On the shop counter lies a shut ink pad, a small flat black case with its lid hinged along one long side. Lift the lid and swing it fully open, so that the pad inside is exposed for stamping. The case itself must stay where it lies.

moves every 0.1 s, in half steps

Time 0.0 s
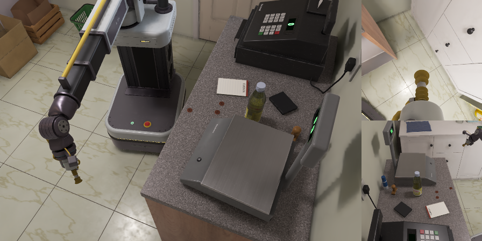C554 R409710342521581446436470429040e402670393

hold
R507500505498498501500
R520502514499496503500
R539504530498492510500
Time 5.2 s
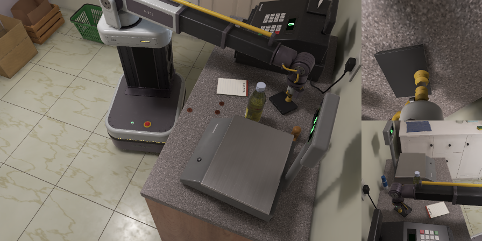C554 R600727434500600500588500548000e578677447

R500510500
R500512500
hold
hold
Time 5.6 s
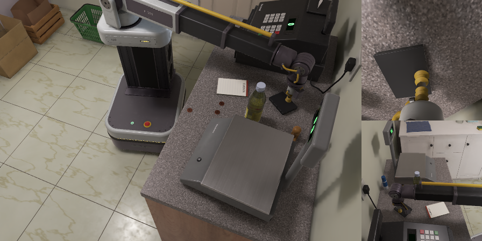C554 R600727434500600500588500548000e579678448

R497510499497500508500
R497508499494500519500
R496510497490500525500
R495512498486500527500
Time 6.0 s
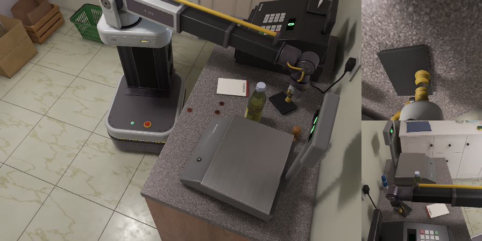C554 R599727434488599494587513547000e583678449

R494516496487500529500
R492518497487500529500
R491520495488500526500
R489522496490500525500
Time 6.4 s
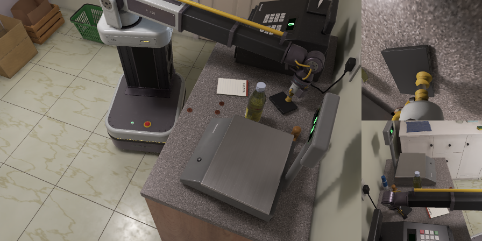C554 R599728434472595486583532545000e590680452

R487522495493500521500
R486522494493500517500
R484522495495500512500
R486524494496500511500
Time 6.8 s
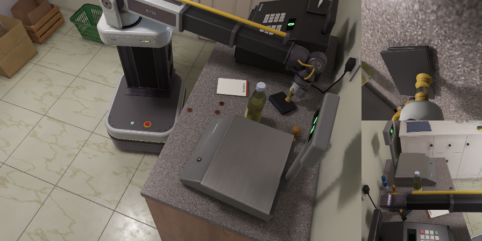C554 R598728433464592482580540544000e593682453

R482526491
R482528491
R480530492499502507500
R482528491
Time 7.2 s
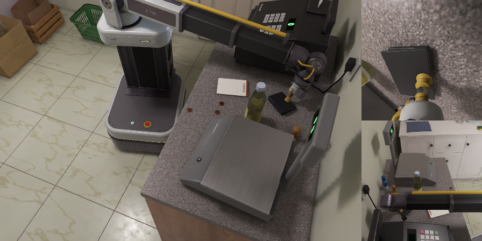C554 R597728433463591482580541544000e593683453

R485522492498502505500
R488516495499500503500
R496508497502500499500
R500502500503500496500
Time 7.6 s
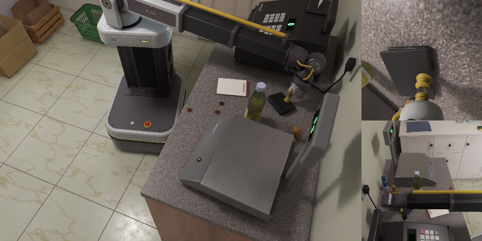C554 R596728432464592483581539544000e592682453

R503500501503500496500
R505500502502500495500
R506500504
hold
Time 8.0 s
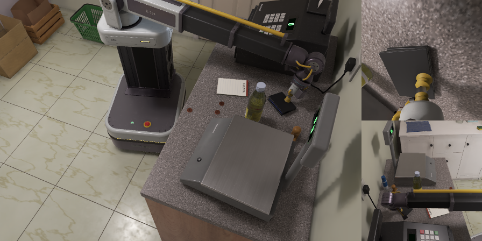C554 R597728433468593484582536544000e591681452

hold
hold
R500500500
hold
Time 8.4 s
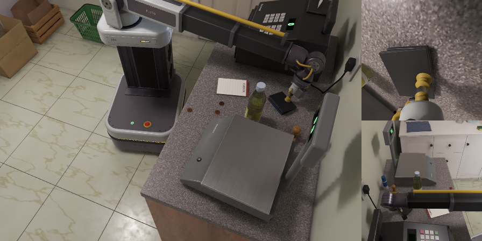C554 R598728433468593484582536544000e591681453

R499500498500500500530
R499500498502500499500
R499492498505500491500
R501478502510500479500
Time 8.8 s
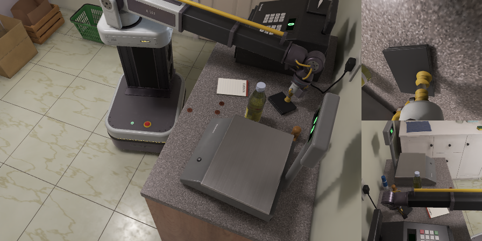C554 R598727433472595487584531545040e590680452

R485476496514500469500
R458478487515500463500
R436488478515500463500
R430498476515500466500
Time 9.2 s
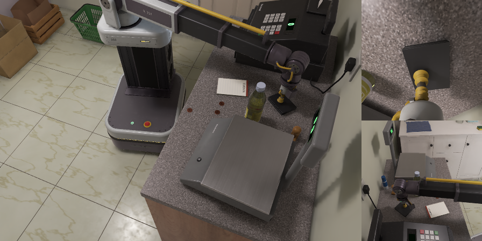C554 R588723430497600498588504547040e572674446

R438506479511500472500
R455514486506500481500
R476522492501500488500
R488526495
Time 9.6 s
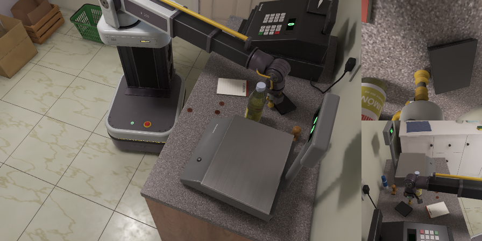C554 R580727427510600501588491547040e556677442

R497522499
R501516502
R504510503
R505506502
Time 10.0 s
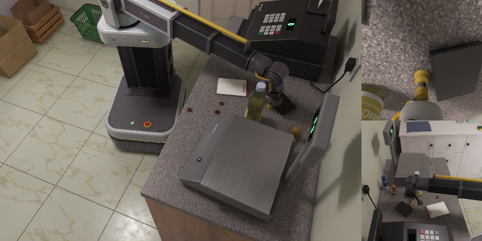C554 R581730428510600501588491547040e556680442

R506502504
R506498504
R505496502
R505496502
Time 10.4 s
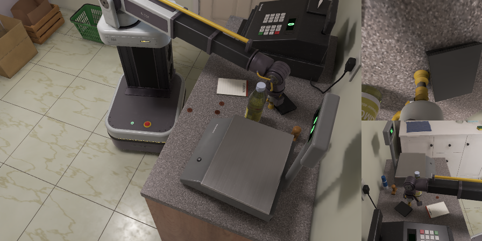C554 R582729428510600501588491547040e557680443

R504496503
R504496503
R504496503
R504496503
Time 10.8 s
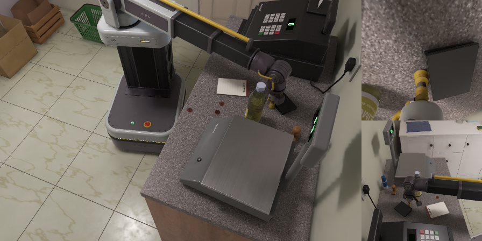C554 R583728429509600501588491547040e558679443

R503496501
R503494501
R503492501
R503490501
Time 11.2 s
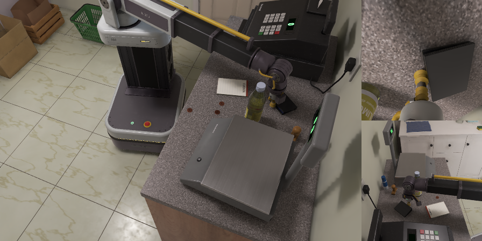C554 R583727429509600501588491547040e559678443

R503488501
R505486502
R506484504
R506484504
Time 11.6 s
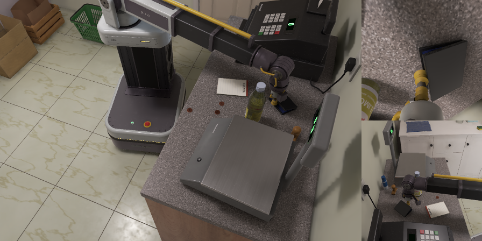C554 R584724429510600501588491547040e560676444

R506484504501500497500
R508484503502500495500
R512482505504500489500
R514480506505500482500
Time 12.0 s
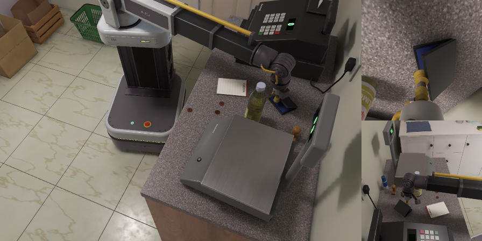C554 R587721430515599503587485547040e560673444

R518478509504500476500
R524476513503500474500
R531478514504500471500
R537482515505500469500
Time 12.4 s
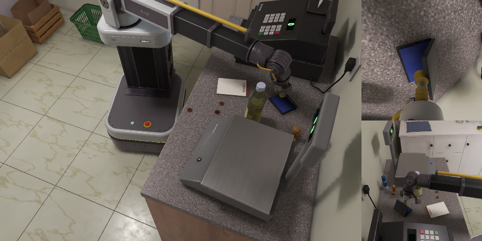C554 R592716433534594506582467546040e556671445

R539488516506500466500
R540494518507498465500
R540500518506500471500
R540504518504500480500
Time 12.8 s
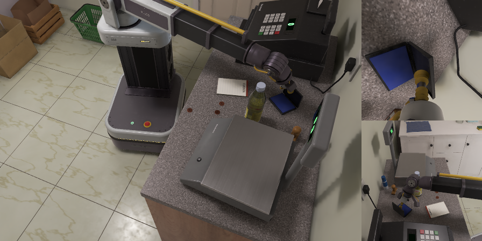C554 R600715437554584509573448545040e554673447

R541512520503500487500
R538520519501500493500
R532526515
R529530513499500503500
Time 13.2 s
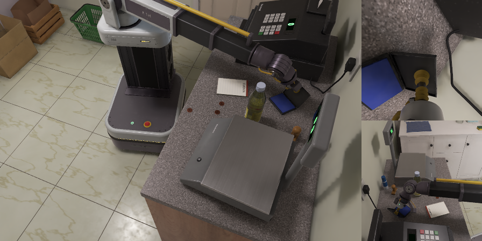C554 R608720440557581510571445544040e559678450

R522532509499500507500
R515530508498500510500
R507524505498500510500
R506518504498500510500
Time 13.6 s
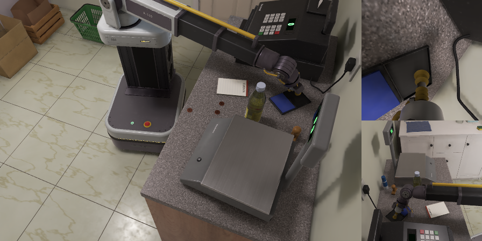C554 R611726442552585509574450545040e565682451

R505514502500500509500
R503512501499500507500
R496500500
R487480500
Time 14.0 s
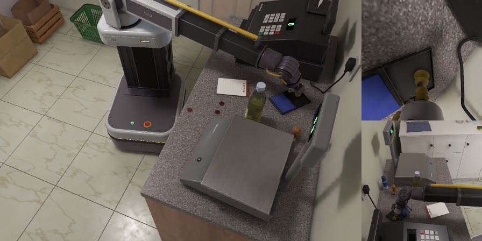C554 R611727442548587509576454545040e567683451

R475454499498500496500
R462434499495502494500
R454424502490504489500
R455422504488504488500
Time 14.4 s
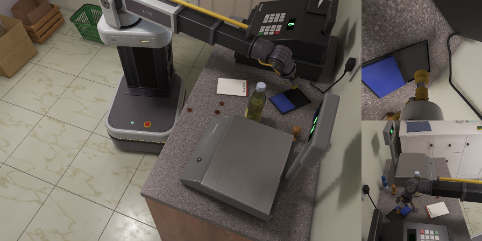C554 R603713442553585503574452546040e559673454

R462434503488502488500
R472452502491502491500
R483472502
hold
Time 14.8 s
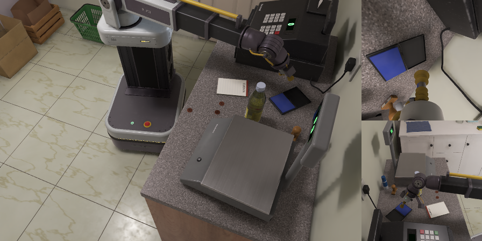C554 R598704442557582498572450548040e550665458

hold
R500500500
R500500500499500498500
hold
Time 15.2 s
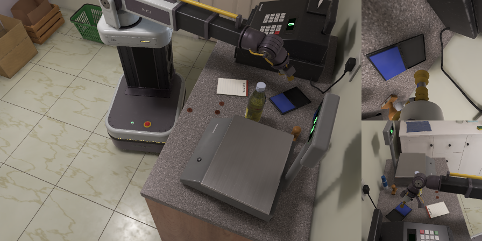C554 R598704442558582498572450548040e550665458

hold
hold
hold
hold
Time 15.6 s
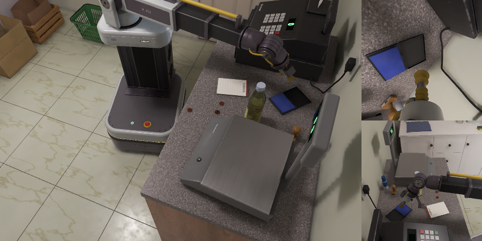C554 R598704442558582498572450548040e550665458

hold
hold
hold
hold
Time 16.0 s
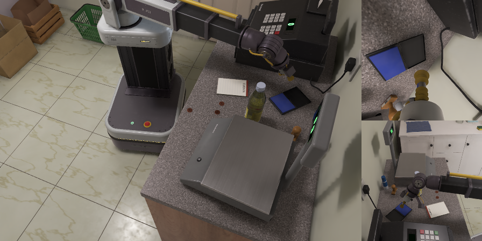C554 R598704442558582498572450548040e550665458

done
